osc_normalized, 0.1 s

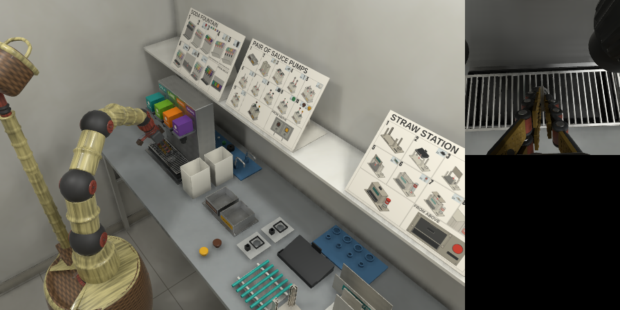R 597 402 86, 38 0 -92, -2 -100 0, 5. Base. Camera -106 -1032 1398, 47 60 -65, 78 -63 -2

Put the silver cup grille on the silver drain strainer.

[0.000, 0.004, -0.002, 0.000, 0.000, 0.000, 1.00, 0.000, 0.000, 0.000]
